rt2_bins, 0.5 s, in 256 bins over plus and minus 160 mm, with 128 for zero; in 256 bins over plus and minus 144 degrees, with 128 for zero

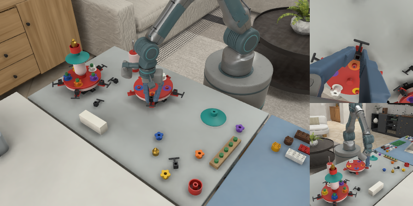R 528 -167 825, 0 0 -100, 58 -81 0, 17. Base. Camera 1216 465 1640, -56 -49 -67, -64 77 -3

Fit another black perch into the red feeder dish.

0 128 129 119 128 128 128 254 128 128 128
